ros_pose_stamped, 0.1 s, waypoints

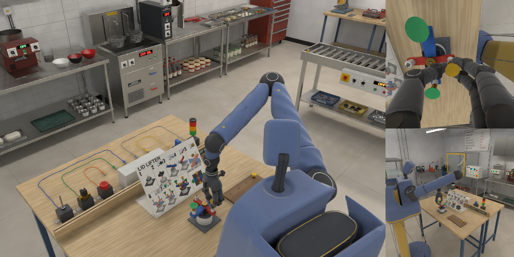R 480 -45 170, -4 -1 -100, -99 -9 5, 3, tips 0 -14 176, 15 14 178, -15 10 178. Base. Camera -509 672 1372, 72 -44 -53, -53 -85 -1
pose: {position: {x: 0.4796, y: -0.0453, z: 0.1704}, orientation: {x: 0.738, y: -0.675, z: -0.012, w: 0.020}}
gripper: {position: 0.0032}
thumb: {thumb_x: 0.0000, thumb_y: -0.0139, thumb_z: 0.1758}
index: {index_x: 0.0152, index_y: 0.0139, index_z: 0.1776}
middle: {middle_x: -0.0152, middle_y: 0.0098, middle_z: 0.1778}
base: {forward: 0.0000, left: 0.0000, turn_left: 0.000}

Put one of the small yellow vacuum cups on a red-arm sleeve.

pose: {position: {x: 0.4805, y: -0.0452, z: 0.1635}, orientation: {x: 0.738, y: -0.675, z: -0.013, w: 0.023}}
gripper: {position: 0.0000}
thumb: {thumb_x: 0.0000, thumb_y: -0.0048, thumb_z: 0.1723}
index: {index_x: 0.0152, index_y: 0.0046, index_z: 0.1742}
middle: {middle_x: -0.0152, middle_y: 0.0035, middle_z: 0.1751}
